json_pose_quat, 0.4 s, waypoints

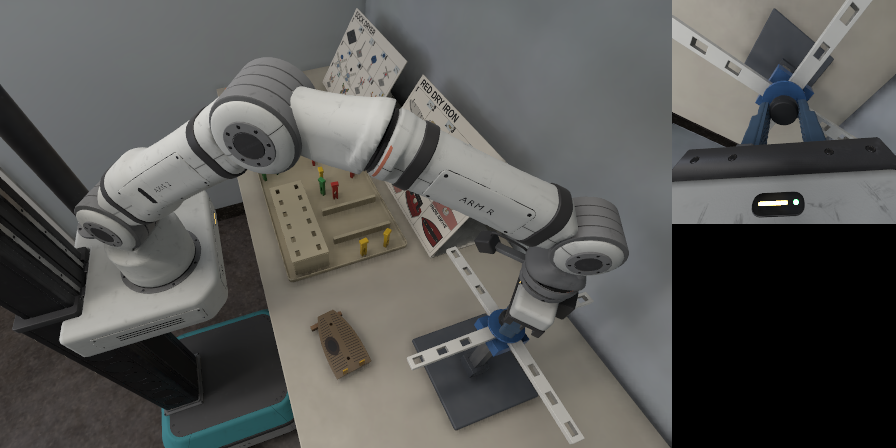R 627 -373 256, -1 1 -100, 76 65 0, 33. Base. Camera 305 -519 811, 16 60 -78, 95 -31 -4
{"arm": {"position": [0.627, -0.373, 0.256], "rotation": [0.004, -0.417, -0.909, -0.001], "gripper": 0.033}, "base": [0.000, 0.000, 0.000]}

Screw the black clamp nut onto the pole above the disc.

{"arm": {"position": [0.627, -0.373, 0.252], "gripper": 0.000}}
